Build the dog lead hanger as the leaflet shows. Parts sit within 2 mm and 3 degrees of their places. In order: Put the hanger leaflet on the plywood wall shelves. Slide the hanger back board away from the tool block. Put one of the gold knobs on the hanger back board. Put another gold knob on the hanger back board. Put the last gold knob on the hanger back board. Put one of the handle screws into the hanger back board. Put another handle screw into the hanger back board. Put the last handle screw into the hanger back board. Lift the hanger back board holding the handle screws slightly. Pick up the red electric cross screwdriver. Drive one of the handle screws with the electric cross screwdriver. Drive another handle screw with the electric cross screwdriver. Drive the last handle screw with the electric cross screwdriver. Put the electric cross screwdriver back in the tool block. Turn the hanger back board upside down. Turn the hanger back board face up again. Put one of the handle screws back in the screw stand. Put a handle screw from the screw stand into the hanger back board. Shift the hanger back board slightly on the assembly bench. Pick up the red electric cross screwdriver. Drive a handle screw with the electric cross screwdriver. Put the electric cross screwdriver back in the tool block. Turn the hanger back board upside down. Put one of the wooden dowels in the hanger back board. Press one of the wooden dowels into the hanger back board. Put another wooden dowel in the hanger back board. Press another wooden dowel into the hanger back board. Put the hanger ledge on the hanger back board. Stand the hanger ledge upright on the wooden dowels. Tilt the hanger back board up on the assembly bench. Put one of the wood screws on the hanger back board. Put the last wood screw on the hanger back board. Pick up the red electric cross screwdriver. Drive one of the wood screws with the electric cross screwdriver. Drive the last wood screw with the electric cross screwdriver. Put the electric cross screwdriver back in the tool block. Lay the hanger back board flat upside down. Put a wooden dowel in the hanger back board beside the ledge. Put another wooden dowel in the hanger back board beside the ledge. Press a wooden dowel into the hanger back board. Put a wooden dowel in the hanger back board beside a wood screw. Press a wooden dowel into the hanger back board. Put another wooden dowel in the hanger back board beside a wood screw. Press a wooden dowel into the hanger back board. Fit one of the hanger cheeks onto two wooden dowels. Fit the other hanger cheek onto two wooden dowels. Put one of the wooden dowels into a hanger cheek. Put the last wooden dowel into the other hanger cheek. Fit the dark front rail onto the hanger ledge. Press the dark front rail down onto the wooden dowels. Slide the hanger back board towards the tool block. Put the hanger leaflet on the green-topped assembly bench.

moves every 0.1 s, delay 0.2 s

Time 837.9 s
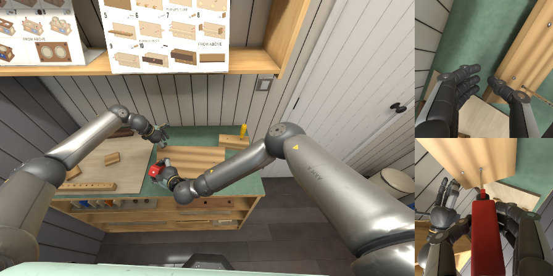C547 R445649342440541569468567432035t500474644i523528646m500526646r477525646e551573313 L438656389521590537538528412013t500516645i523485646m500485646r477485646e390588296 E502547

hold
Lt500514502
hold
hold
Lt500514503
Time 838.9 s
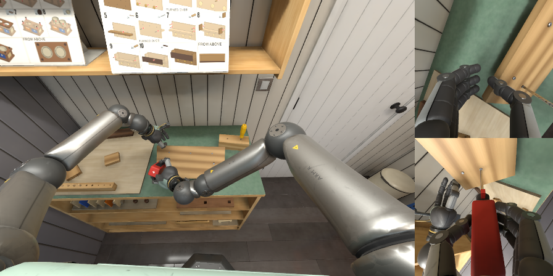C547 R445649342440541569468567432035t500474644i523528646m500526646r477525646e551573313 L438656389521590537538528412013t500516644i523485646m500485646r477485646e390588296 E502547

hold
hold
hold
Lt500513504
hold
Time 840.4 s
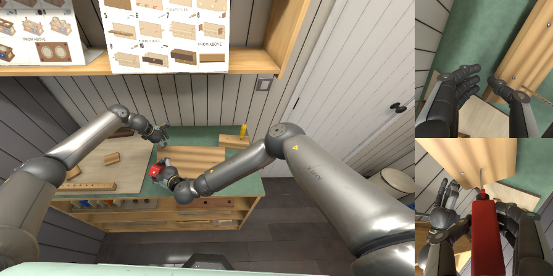C547 R445650342440541569468567432035t500474644i523528646m500526646r477525646e550573313 L438656389521590537538528412013t500516645i523485646m500485646r477485646e390588297 E502547

hold
hold
hold
Lt500514503
hold
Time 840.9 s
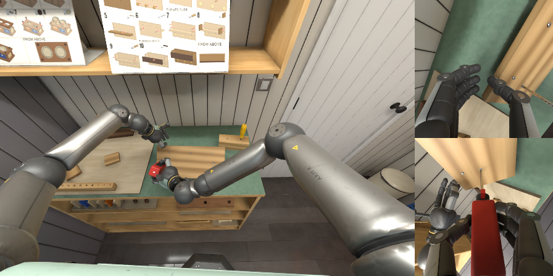C547 R445650342440541569468567433035t500474644i523528646m500526646r477525646e550573313 L438656389521590537538528412013t500516645i523485646m500485646r477485646e390588297 E502547

hold
hold
hold
R502507508
hold
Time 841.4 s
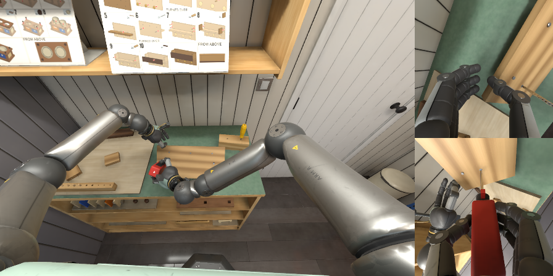C547 R445650342440541569468567433035t500474644i523528646m500526646r477525646e550573313 L438656389521590537538528412012t500515645i523485646m500485646r477485646e390588297 E502547

hold
R503507508
Lt500515503
hold
hold
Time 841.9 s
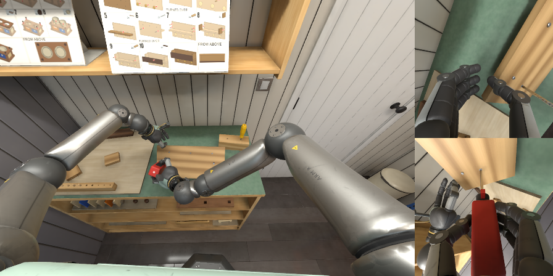C547 R445650342440541569468567433035t500474644i523528646m500526646r477525646e550573313 L438656389521590537538528412012t500515644i523485646m500485646r477485646e390588296 E502547

hold
hold
hold
hold
hold
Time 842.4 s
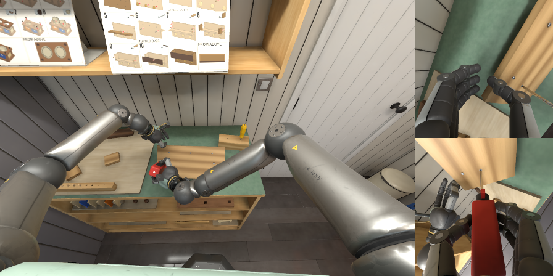C547 R445650342440541569468567433035t500474644i523528646m500526646r477525646e550573313 L438656389521590537538528412012t500515644i523485646m500485646r477485646e390588296 E502547

hold
hold
Lt500516503
hold
hold
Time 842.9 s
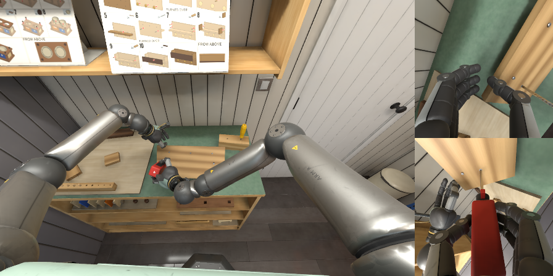C547 R445650342440541569468567433035t500474644i523528646m500526646r477525646e550573313 L438656389521590537538528412012t500515644i523485646m500485646r477485646e390588296 E502547

R502507508 Lt500516504
hold
R503507508
hold
hold
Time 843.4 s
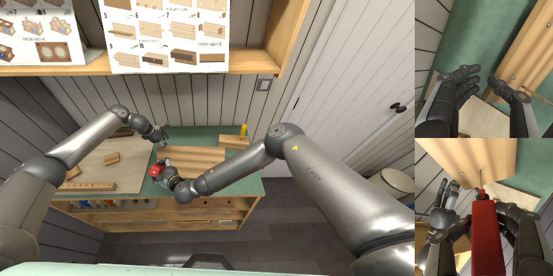C547 R445650342440541569468567433035t500474644i523528646m500526646r477525646e550573313 L438656389521590538538528412013t500516644i523485646m500485646r477485646e390588296 E502547

hold
hold
hold
hold
hold
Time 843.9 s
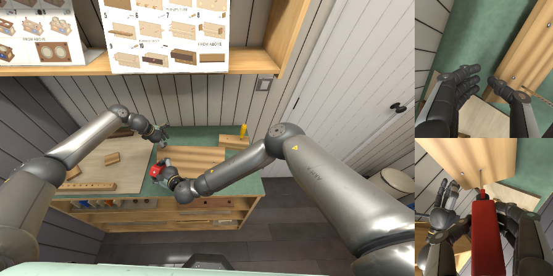C547 R445650342440541569469567433035t500474644i523528646m500526646r477526646e550573313 L438656389521590538538528412013t500516644i523485646m500485646r477485646e390588296 E502547

R503502503 L500504497
R503498499 L500502498
R502493494 L500501498t500515504
R502489489 L501501499t500514504
R501488487 L502498500t500512504
R501490489 L502496501t500510503
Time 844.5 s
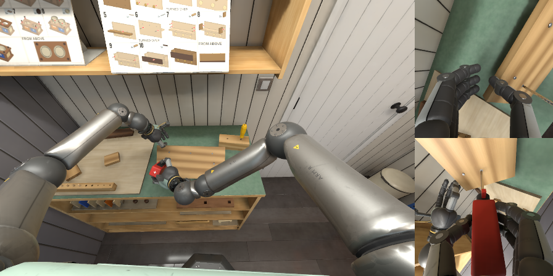C547 R446649341441542569468566433035t500474644i523529647m500527647r477525646e552573312 L438656388521591537538527411016t500519645i523485646m500485646r477485646e390587296 E502547

R501493493 Lt500507502
Ri500476492 Lt500504501
Lt500502500
L501499498t500501500
Lt500499499
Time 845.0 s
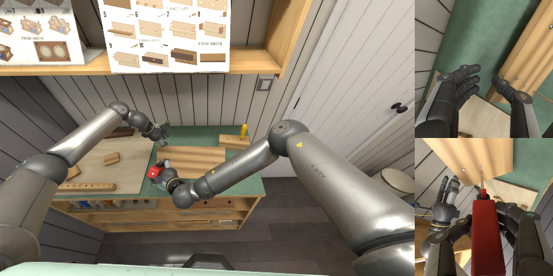C547 R446645337441542569467566432035t500474644i523529647m500527647r477525646e552571312 L439655389521591536538527411021t500524647i523485646m500485646r477485646e391587297 E502547

Lt500498499
Lt500497499
Lt500495499
Lt500495498
R506498498 L501496500t500496499
R517496497 L502489503t500497499
R530494497e520490503 L505485505
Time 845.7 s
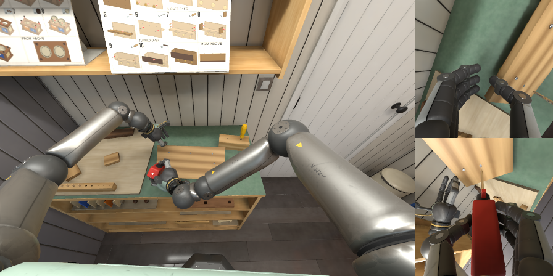C547 R446645337441542569467566432035t500474644i523529647m500527647r477525646e552571312 L438655389521591536538527411016t500519645i523485646m500485646r477485646e391587296 E502547

R542492496500500500500e539496500 L510487504
R551491495e552505496 L517492502501501501500
R556491494e561510490 L524497499501502501500
R556491494e565513483 L532499498501502501500
R558494493500500500500e570517474 L543499498501503501500
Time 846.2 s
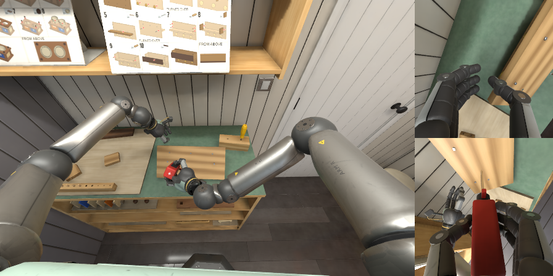C547 R466642335441542569467566432035t500474644i523529647m500527647r477525646e568569312 L443650391521591537537528411014t500517645i523485646m500485646r477485646e394585299 E502547

R557497493e571518465 L550499499501503502500
R558499494e570515457 L555500499501504502500
R556499494e564509453 L557500498501504502500
R550499494e554504453 L557500498501504502500
R539500497e540502459 L556500499501504502500
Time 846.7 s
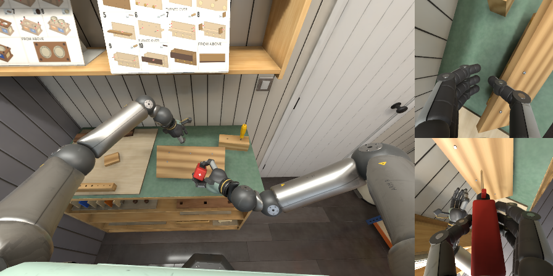C547 R496640332441542569467566432035t500474644i523529647m500527647r477525646e604577297 L468651391521591537530530409014t500517645i523485646m500485646r477485646e406586306 E502547

R524505502e522502474 L556500499501504502500
R510507505e507501491 L551501498501503501500
L545503496501503501500
L533506493501502501500
L518507490501501500500
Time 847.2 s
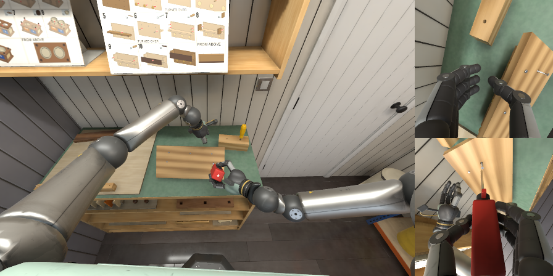C547 R510643333441542569467566432035t500474644i523529647m500527647r477525646e621579279 L497652391520591537523532408014t500517645i523485646m500485646r477485646e427586313 E502547

L505507489
L500504492
hold
hold
hold
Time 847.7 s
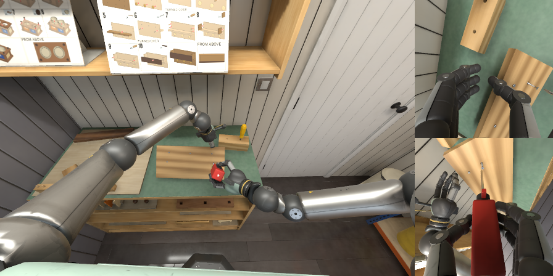C547 R510643333441542569467566432035t500474644i523529647m500527647r477525646e622579279 L504655388520591537522533408014t500517645i523485646m500485646r477485646e433588312 E502547

R500499499
hold
hold
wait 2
L499499499
hold
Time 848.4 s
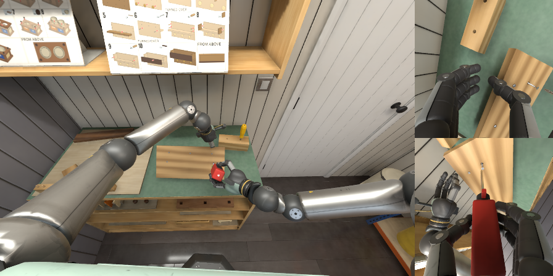C547 R511643333441542569467566432035t500474644i523529647m500527647r477525646e622579279 L504655388520591537522533408014t500517645i523485646m500485646r477485646e433588312 E502547

R498499499 L498499499
R497499499
hold
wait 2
R497501499 L498502496
R495503500500501499500 L497505494500501499500
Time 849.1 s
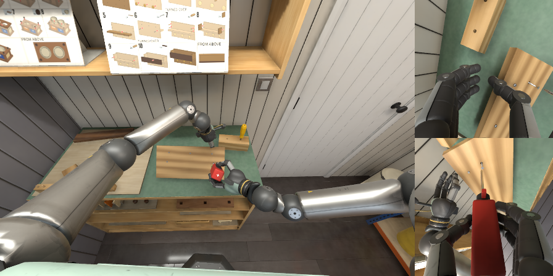C547 R510643333441542569467566432035t500474644i523529647m500527647r477525646e621579280 L504655388520591537522533408014t500517645i523485646m500485646r477485646e433588312 E502547

R495503500 L497505494
L498504495
hold
hold
Lt500502501
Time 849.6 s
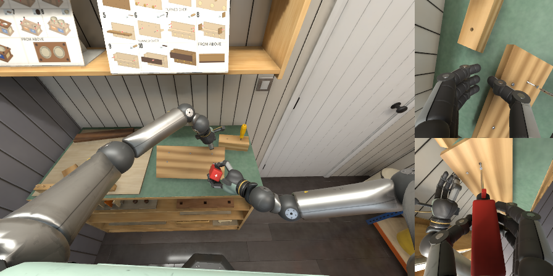C547 R509644334442543569467566432035t500474644i523529647m500527647r477525646e620581281 L504657386521591537521532408012t500515644i523485646m500485646r477485646e431590311 E502547

Lt500503501
hold
Lt500504501
hold
Lt500505501
hold
Lt500505502
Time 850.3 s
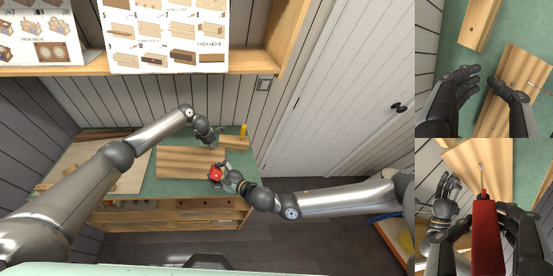C547 R509644334442543569467566432035t500474644i523529647m500527647r477525646e620581281 L503657386521591537521532408012t500515644i523485646m500485646r477485646e431590311 E502547

Lt500505502
R500499500
R500500501 Lt500505502
R500500501
R499500500 Lt500506502
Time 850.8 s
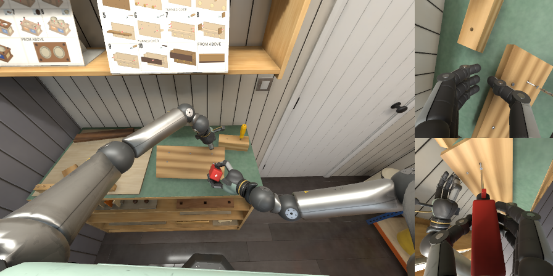C547 R509644334442543569467566432035t500474644i523529647m500527647r477525646e620580281 L503657386521591537521532408013t500516644i523485646m500485646r477485646e431590311 E502547

R499501500
R499501500
R499501501
R499502502 L499502496t500506502
R500503503
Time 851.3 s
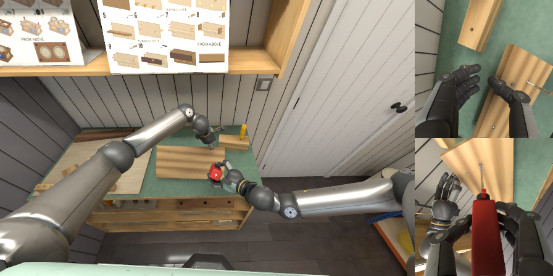C547 R509645335442543569467566432035t500474644i523529647m500527647r477525646e619581281 L503657386521591537521532408013t500516645i523485646m500485646r477485646e431590311 E502547

R500504504 L499503496t500507502
R500504505 L499503496e500498501
R500505505 L499503495t500508502
L499503496t500510502
hold
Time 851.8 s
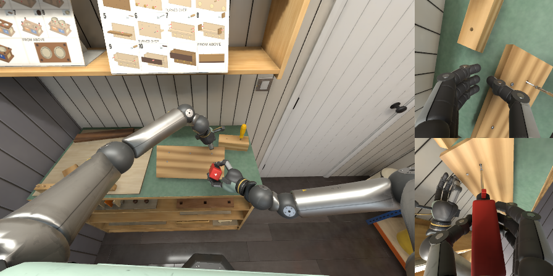C547 R509646336442542569467566432035t500474644i523529646m500527646r477525646e619581282 L503657387521590537522533408011t500514644i523485646m500485646r477485646e431590312 E502547

Lt500511503
Lt500512503
hold
Lt500513503
R500504504
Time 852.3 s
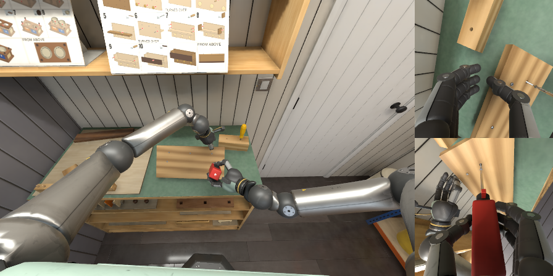C547 R508646336442542569467566432035t500474644i523529646m500527646r477525646e619581282 L503657387521590537522533408011t500514644i523485646m500485646r477485646e430590312 E502547

hold
R501504504 Lt500513503
Lt500514503
Lt500514504
Lt500514504
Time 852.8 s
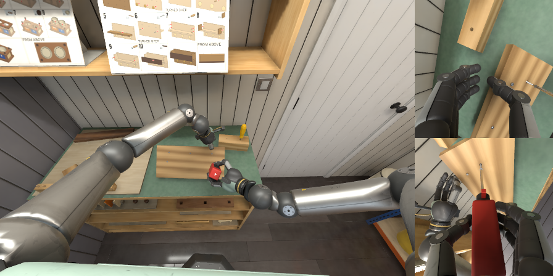C547 R508646336442542569468566432035t500474644i523529646m500527646r477525646e619581282 L503657387521590537522533408012t500515644i523485646m500485646r477485646e430590312 E502547

R500504504t500538480i500476491m500475491 Lt500514504
hold
Lt500514503
R501504503 Lt500515503
hold
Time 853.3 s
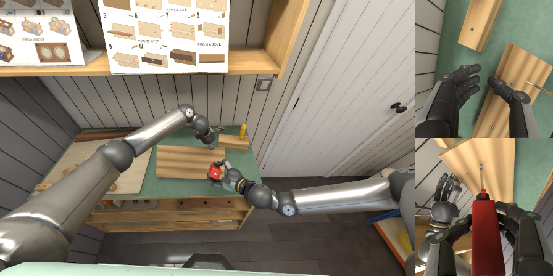C547 R508646337442542569468566432035t500474644i523528646m500527646r477525646e619581282 L503657387521590537522533408013t500516645i523485646m500485646r477485646e431589312 E502547

R501504503
hold
hold
hold
R500504504
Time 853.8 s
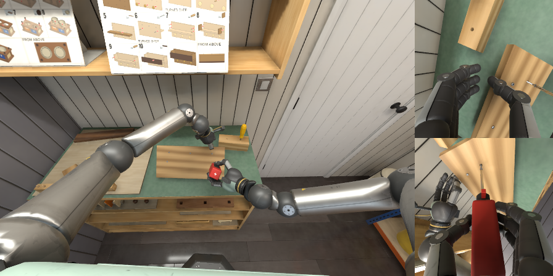C547 R508646337442542569468566432035t500474644i523528646m500527646r477525646e619581282 L503657387521590537522533408013t500516645i523485646m500485646r477485646e430589312 E502547

R500505504 Lt500515503
R501505504
hold
R501505504 Lt500516504
R501505504
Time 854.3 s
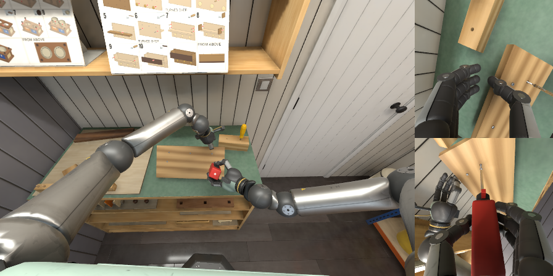C547 R508647337441542569468566432035t500474644i523528646m500527646r477525646e619581283 L503657387521590537522533408013t500516645i523485646m500485646r477485646e430589312 E502547

hold
hold
R501505504
hold
Lt500515503
